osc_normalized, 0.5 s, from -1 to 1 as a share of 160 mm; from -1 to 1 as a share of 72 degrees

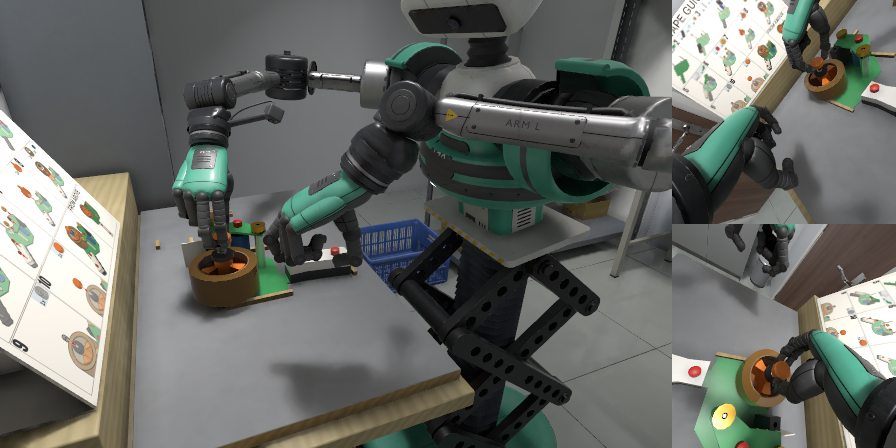R 534 8 128, -1 0 -100, 35 94 0, 25, tips 15 29 123, 24 68 125, 6 69 125, -9 40 60, -21 40 55. L 443 199 154, 1 0 -100, -92 39 -1, 26, tips 16 -19 107, 17 -75 107, 7 -44 74, -10 -41 66, -21 -39 59. Base. Camera 587 643 440, -33 -84 -43, -93 37 -1

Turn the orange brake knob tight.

[-0.008, 0.007, -0.001, 0.001, 0.004, -0.696, 0.79, 0.000, 0.000, 0.000, 0.000, 0.000, 0.000, 0.000, 0.000, 0.000, -0.006, 0.007, -0.009, -0.004, -0.001, -0.013, 0.000, 0.000, 0.000, 0.000, 0.000, 0.000, 0.45, 0.000, 0.000, 0.000, 0.000, 0.000, 0.000, 0.000, 0.000, 0.000, 0.000, 0.000, 0.000, 0.000, 0.000, 0.000, 0.000, 0.000, 0.000]
